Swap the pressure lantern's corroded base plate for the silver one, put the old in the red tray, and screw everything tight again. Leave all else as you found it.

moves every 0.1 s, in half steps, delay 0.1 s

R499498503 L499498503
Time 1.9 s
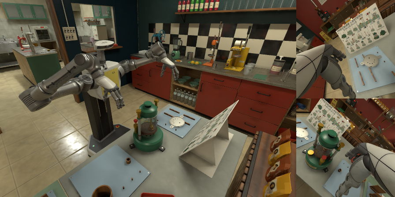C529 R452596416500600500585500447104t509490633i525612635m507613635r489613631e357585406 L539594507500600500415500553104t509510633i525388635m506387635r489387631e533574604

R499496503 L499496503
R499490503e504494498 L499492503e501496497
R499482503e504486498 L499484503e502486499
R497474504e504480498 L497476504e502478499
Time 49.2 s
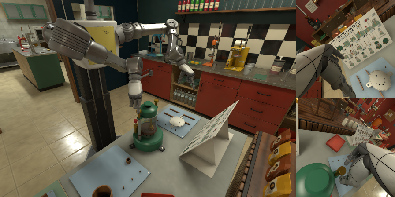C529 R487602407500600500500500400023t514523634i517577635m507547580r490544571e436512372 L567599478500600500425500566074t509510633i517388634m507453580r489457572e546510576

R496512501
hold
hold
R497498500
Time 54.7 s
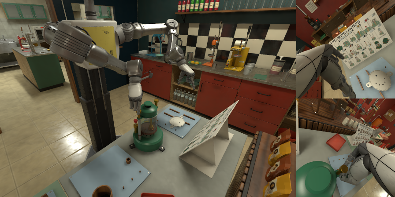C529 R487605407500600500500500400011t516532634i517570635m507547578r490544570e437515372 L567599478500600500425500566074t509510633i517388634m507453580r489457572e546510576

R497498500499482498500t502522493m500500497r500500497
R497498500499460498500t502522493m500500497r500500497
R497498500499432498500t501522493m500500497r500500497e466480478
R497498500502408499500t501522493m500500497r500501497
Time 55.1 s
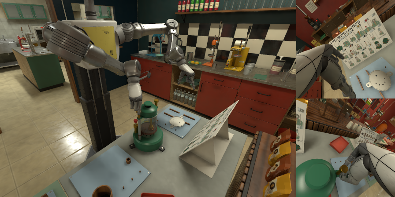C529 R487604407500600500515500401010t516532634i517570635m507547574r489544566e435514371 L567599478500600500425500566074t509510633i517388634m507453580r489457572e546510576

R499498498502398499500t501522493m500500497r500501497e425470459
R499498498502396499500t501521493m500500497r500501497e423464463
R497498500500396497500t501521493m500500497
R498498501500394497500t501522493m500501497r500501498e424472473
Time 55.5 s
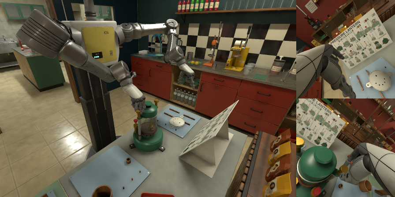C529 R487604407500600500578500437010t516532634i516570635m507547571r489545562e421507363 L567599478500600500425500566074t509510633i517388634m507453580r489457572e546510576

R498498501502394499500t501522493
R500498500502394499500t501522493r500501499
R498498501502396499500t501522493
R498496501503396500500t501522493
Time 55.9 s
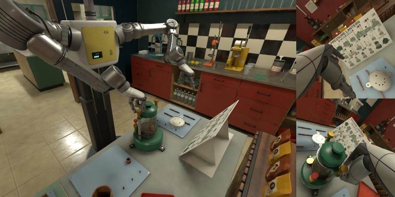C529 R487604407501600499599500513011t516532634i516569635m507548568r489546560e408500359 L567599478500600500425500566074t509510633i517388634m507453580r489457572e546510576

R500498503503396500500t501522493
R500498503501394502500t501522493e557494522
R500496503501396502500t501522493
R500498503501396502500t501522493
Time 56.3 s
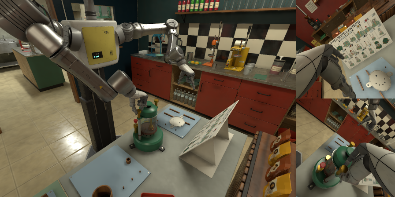C529 R487604407502600499560500580011t516532634i516569635m507548568r489546560e414496362 L567599478500600500425500566074t509510633i517388634m507453580r489457572e546510576

R498498504501396502500t501522493e580524535
R498498504498396501500t501522493
R498498504498396501500t501522493e577534541
R498498504498394501500t501522493
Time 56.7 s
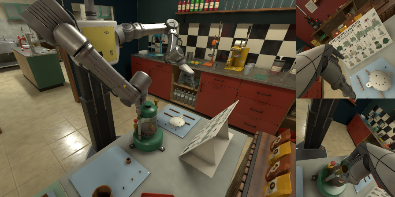C529 R487604407502600500484500599011t516532634i516569635m507548568r489546560e429499369 L567599478500600500425500566074t509510633i517388634m507453580r489457572e546510576

R497498502497396502500t501522493
R497498502497396502500t501522493
R497498502497396502500t501522493
R497498502497396502500t501522492
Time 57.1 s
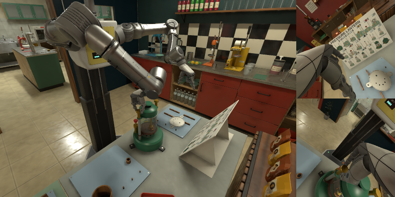C529 R487604407502600501418501557011t516532634i516569635m507548568r489546560e444502379 L567599478500600500425500566074t509510633i517388634m507453580r489457572e546510576

R497498502497394500500t501522493
R497498502497394500500t500522493e542468558
R497498502497396500500t500522493
R496498501497396500500t500522493
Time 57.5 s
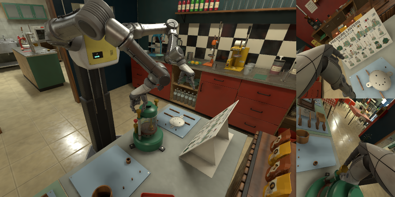C529 R487604407501600501402502480011t516532634i516569635m507548568r489546560e454496391 L567599478500600500425500566074t509510633i517388634m507453580r489457572e546510576

R496498501497396500500t500522493
R496498501497400500500t500522493e514460537
R496498501498432501500t500522493
Rt500522492
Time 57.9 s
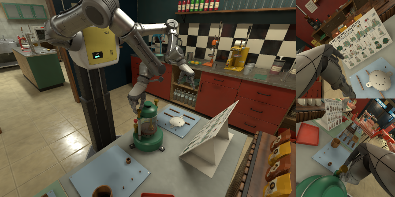C529 R487604407501600500445501417011t515532634i517569635m507548568r489546560e457487399 L567599478500600500425500566074t509510633i517388634m507453580r489457572e546510576

Rt500522493
Rt500522493
Rt500522493
Rt500522493
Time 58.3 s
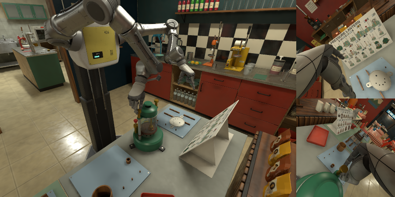C529 R487604407500600500455500411011t516532634i517569635m507548568r489546560e458485400 L567599478500600500425500566074t509510633i517388634m507453580r489457572e546510576

Rt500522493
Rt500522493
Rt500522493
Rt500522493
Rt500522493
Rt500522493
Rt500522493
Rt500522493
Rt500522493
Rt500522493
Rt500522493
Rt499522493
Rt499522493
Rt499522493
Rt499522493
Rt499522493
Rt499522493
Rt499522493
Rt499522493
Rt499522493
Rt499522493
Rt499522493
Rt499522493
Rt499522493
Rt499522493
Rt499522493
Rt499522493
Rt499522493
Rt499522493
Rt499522493
Rt499522493
Rt499522493
Rt499522493
Rt499522493
Rt499515495i502485495 L497502500t500496500i499507501
R496498501499508498500t500505499i501496499 L497518500t501493501i499510501
R496498501500522500500t500499500i500501500 L496538501502500499500t502490501i500512501
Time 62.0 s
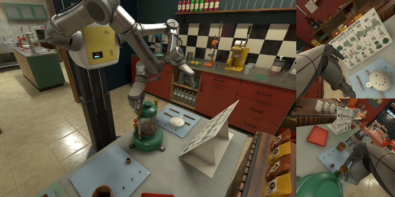C529 R487604407500600500454500411011t516532634i517570635m507548568r489546560e458486400 L567600478500600500425500566069t509508633i516392635m507453580r489457572e546511576

R498498501502542499500 L494562499503500498500t502490500i500511500
R497498500502562499500t500499500 L496580498505500496500t502489500i500510497
R497500500500582500500t500499500i500500499 L496590498505500496500t502490497i500511494e510564470
R499500498501596502500t499497500i500503500 L497592500504500495500t502490494i500510491e507564470
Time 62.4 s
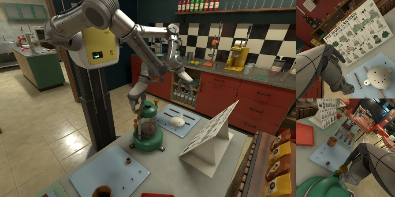C529 R487604407501600500424501435014t515530634i517572635m507548568r489546560e457489397 L567615478501600503425499566048t511495634i516407634m507453580r489457572e548520572

R499500498503602500500t499495500i500505500m500499504r500499504 L497594500504500495500t502490491i500510491e504566469
R497498500502602499500i500505501m500498507r500497507 L497594500505500496500t503490491i501509494
R494498499502602499500i500502500m500498508r500497507e470536455 L494594499505500496500t502490494i500503497
R496500498502604499500m500500507r500499506 L494592499504500495500t501492497i500503499
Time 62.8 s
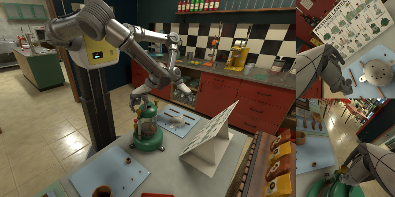C529 R487604408500600499400501507020t514525634i517577636m507547573r489544565e453498389 L567637478504600507425498566028t514481624i517420624m507453580r489457572e549534566

R496500498502604499500m500501505r500500504 L496584501502500496500t500497502i501505499
R496498498503604498500m500500502r500500503 L496574501t500488501i503518494m500500498r500500497
R496498498503602498500m500500502e433510443 L497554500t499505500i500501501m500500501r500500499e490542480
R496498498503602498500r500500501 L498532501t500503498i499496502m500500501r500500501e495524484
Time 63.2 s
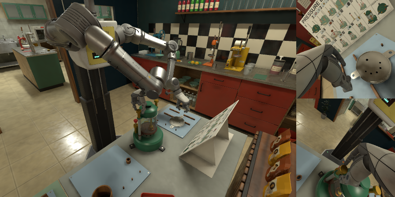C529 R487604407501600499434501576021t514525634i517577635m507547578r489543570e442503377 L567655478505599509425498566014t516472624i519431620m507453579r489457570e546549562

R496498498503604498500 L498514501t499504498r500500502
R496498498503604498500 Lt501498499i500498500r500500501
R496498498503604498500 Lt500498500i500499500
R494498499502604499500 Lt500499500
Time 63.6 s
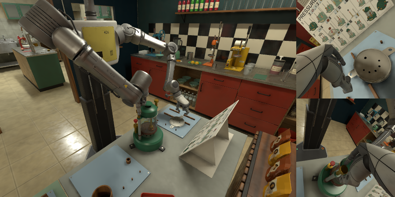C529 R488604407500600499507501600021t514525634i517577635m507547580r489543571e426501366 L567658478506599508425499566021t515476622i517424623m507453580r489457572e546552560

R494498499502604499500
R497498500500604497500
R496498501500604497500
R496496501500604497500
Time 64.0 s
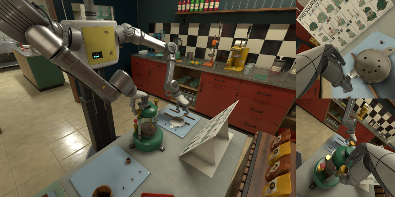C529 R487604407499600500576500565021t514525634i517577635m507547580r489543571e412497361 L567658478506599508425499566021t515475622i517423624m507453581r489457572e546552560

R496498501499602496500
R497498502498602497500e513520500
R494498502499604498500 L497498500
R493500500498604501500
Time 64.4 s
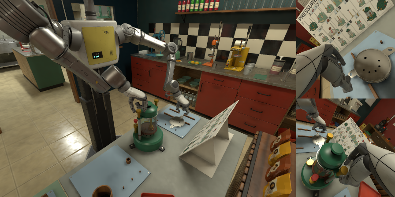C529 R488604407500600502600500492021t514525634i517577635m507547580r489543571e412496361 L567658478506600508425499566021t515475622i517423624m507453581r489457572e546552560

R494500502498604501500e574528527
R495498504496604501500
R497498502496602501500e586526542
R495498504497592502500
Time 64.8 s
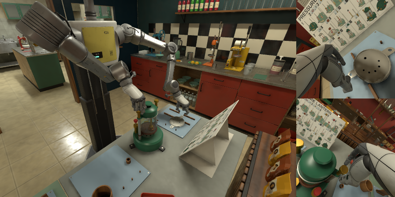C529 R487604407501600502556501417021t514525634i517577635m507547580r489543571e428505367 L567658478506599508425499566021t515475622i517423624m507453581r489457572e546552560

R495496504496554501500
R496496501496518501500
hold
hold
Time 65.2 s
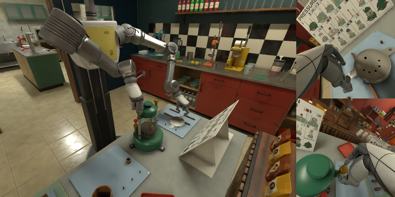C529 R487604407501600500534500406021t514525634i517577635m507547580r489543571e433507370 L567658478506600508425499566021t515475622i517423624m507453581r489457572e546552560

hold
hold
R500500503
L496496501
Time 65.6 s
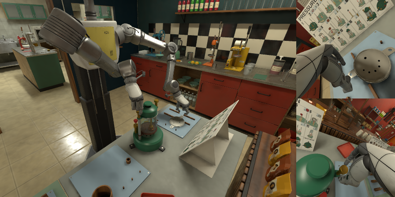C529 R487604407501600500535500406021t514525634i517577635m507547580r489543571e434507370 L567658478506600508425499566021t515475622i517423624m507453581r489457572e546552560

R497498500
hold
hold
Rt500501500i499501500
Rt501504500i500497500
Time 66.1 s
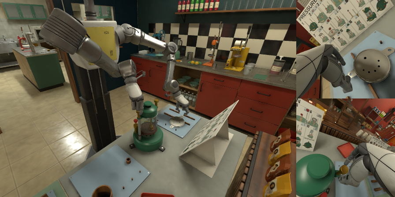C529 R487604407501600500535500406021t514525634i517577635m507547580r489543571e434507370 L567658478506600508425499566021t515475622i517423624m507453581r489457572e546552560

Rt501505500i500496500
Rt501505500
Rt501504500i500496500
Rt501504500i500496500
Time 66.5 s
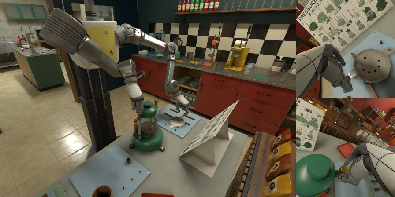C529 R487604407501600500535500406014t515530634i517573635m507547580r489543571e434507370 L567658478506600508425499566021t515475622i517423624m507453581r489457572e546552560

Rt500499500i500496500
Rt500501500i500499500
Rt501510497i501491497m500500499r500500499
Rt502520494i502483494m500500496r500500497
Rt502524492i503479493
R498498501500486500500t502522492m500500496r500500497
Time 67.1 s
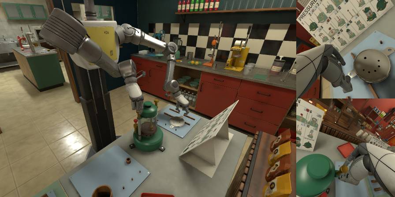C529 R487604407501600500535500406011t515531634i517570635m507547578r489544570e434507370 L567658478506600508425499566021t515475622i517423624m507453581r489457572e546552560

R497498500500464500500t502522493m500500497r500500497e481484489
R499498498500438500500t502521493m500500497r500500497
R499498498502412499500t501521493m500500497r500500497e433482466
R499496498502398499500t502522493m500500497r500501497e415480459
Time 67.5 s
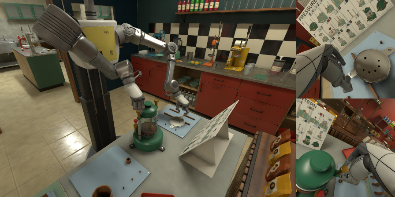C529 R487604407500600500558500419010t516532634i517570635m507547574r489544566e430504368 L567658478506599508425499566021t515475622i517423624m507453581r489457572e546552560

R499496498500394497500t502522493m500500497r500501497e418476465
R499498498500394497500t502522493m500500497r500501497 L500498500
R499498498502392499500t502523493m500501498r500501498e444478483
R499496498502392499500t502522493m500501498r500501498
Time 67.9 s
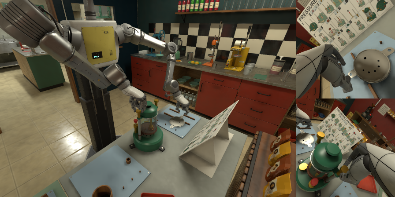C529 R487604407500600499599500484010t515532634i517569635m507547570r489545562e414499361 L567658478506599508425499566021t515475622i517423624m507453581r489457572e546552560

R502496499502394499500t502523493m500501499r500502499
R502498499502394499500t502523492m500501499
R502498499502394499500t502523493
R503498500500394500500t502523492
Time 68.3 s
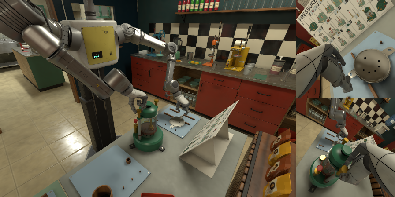C529 R487604407501600499579500561011t515531634i517569635m507548568r489547560e411496361 L567658478506599508425499566021t515475622i517423624m507453581r489457572e546552560

R503498500500394500500t502523492
R503496500500394500500t502523492
R502496503498394501500t502523492
R502498503498394501500t502522492
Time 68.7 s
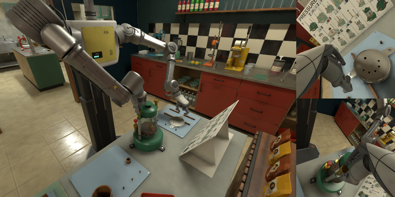C529 R487604407502600500511499599011t516532634i517569635m507549568r489547560e423499365 L567658478506599508425499566021t515475622i517423624m507453581r489457572e546552560

R502498503498392501500t502522493
R502496506497392502500t502522493e580526555
R502496506497394502500t502522493i503480493
R501498504497394500500t502522493
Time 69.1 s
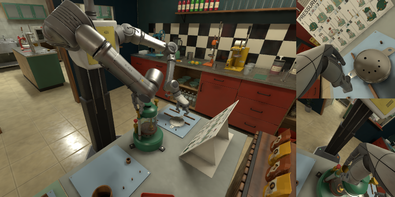C529 R487604407501600501435500576011t516532634i517570635m507549568r489547560e440502375 L567658478506599508425499566021t515475622i517423624m507453581r489457572e546552560

R499498506497394500500t502522493
R498498507497394500500t501521493
R499498506497394500500t502522493e546470560
R496498505497392500500t502522493
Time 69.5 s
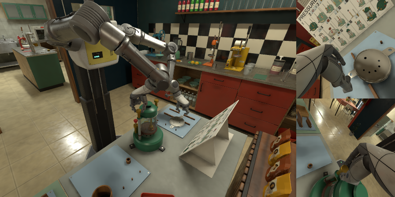C529 R487604407501600501400501507011t516532634i517570635m507549568r489547560e451500386 L567658478506599508425499566021t515475622i517423624m507453581r489457572e546552560

R496496505497392500500t501521493
R496498505497392500500t501521493
R495498504497394500500t501521493
R495496504498422501500t501521493e509468528
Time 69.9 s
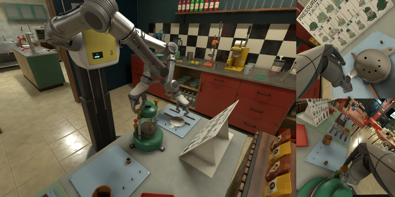C529 R487604407501600501426501432011t516533634i517570635m507549568r489547560e457491396 L567658478506600508425499566021t515475622i517423624m507453581r489457572e546552560

R495498504498464501500t501522493
R497498502t501521493
Rt501521493
Rt501521493
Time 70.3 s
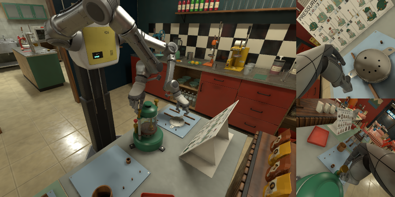C529 R487604407500600500455500411011t516533634i517570635m507549568r489547560e458486400 L567658478506600508425499566021t515475622i517423624m507453581r489457572e546552560

Rt501521493
R497498502502502499500t501515496i502485496 L496502501
R497498502502510499500t500504499i500496499 L496518501500500497500
R496498501500522500500t500499500i500501500 L494532499
R496498501500540500500 L496532501500500497500
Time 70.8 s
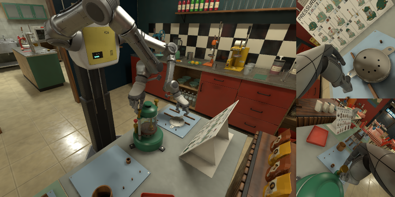C529 R487604407501600500452501412012t516532634i517571635m507549568r489547560e457486399 L567660478506599508425499566021t515475622i517423624m507453581r489457572e545553560

R497498502502560499500t500499500 L497526500
R496500501502582499500i500500499 L496522498
R497500500503598500500t499497500i500502500 L497516500
R499500498503602500500i500503500e486546465 L497508500
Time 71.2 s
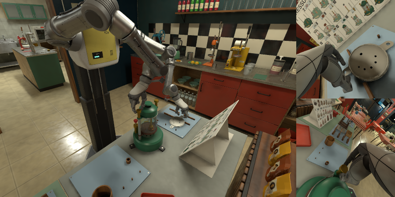C529 R487604408501600500419501442014t515531634i517573635m507549568r489547560e457492395 L567667478507599509425500566021t515475622i517423624m507453581r489457572e543559558

R499500498502602499500
R497498500502602499500t499497500m500499504r500498503
R497498500503604500500m500498507r500497507
R496500498502604499500m500498508r500497507
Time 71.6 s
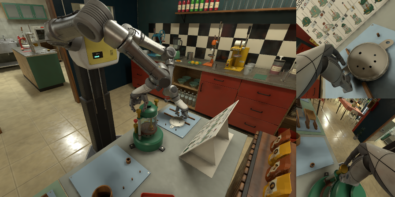C529 R488604408501600499401501516019t515528634i517576635m507548568r489546561e451500386 L567668478507599509425500566021t515475622i517423624m507453581r489457572e543560558

R496500498502602499500m499500507r500499506e442518444
R496498498503604498500t500499500m499500505r500500504
R496498498503604498500r500500503
R496498498503604498500m500500502e421500447
